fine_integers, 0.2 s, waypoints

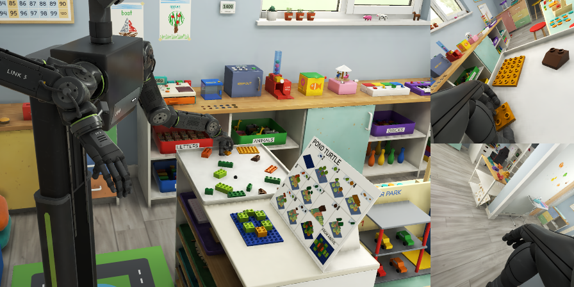R 277 -442 421, 0 0 -100, 92 -39 0, 81, tips 13 -10 103, 18 89 104, 3 90 105, -11 90 102, -24 88 86. L 315 675 3, 15 -5 -99, -36 -93 -1, 27, tips 13 -12 91, 13 -66 91, 5 -37 63, -8 -33 56, -18 -33 50. Base. Camera 675 -1260 910, -19 90 -40, 97 23 5
27651,-44175,42143,-26157,-17354,66,8060,1258,-1040,10328,1772,8902,10426,334,8964,10527,-1052,8993,10217,-2364,8786,8575,31520,67540,344,30598,-5757,2489,2660,1313,-1227,9057,1309,-6623,9142,516,-3673,6281,-843,-3341,5594,-1818,-3300,5025,0,0,0

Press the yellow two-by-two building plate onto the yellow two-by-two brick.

27670,-44128,42152,-26152,-17352,77,8060,1252,-1034,10329,1776,8897,10428,330,8961,10529,-1056,8989,10218,-2368,8783,8577,31485,67535,123,30596,-5749,2470,2245,1365,-1590,9055,1359,-6223,9142,508,-3603,6300,-843,-3342,5586,-1801,-3308,5024,-15,0,1
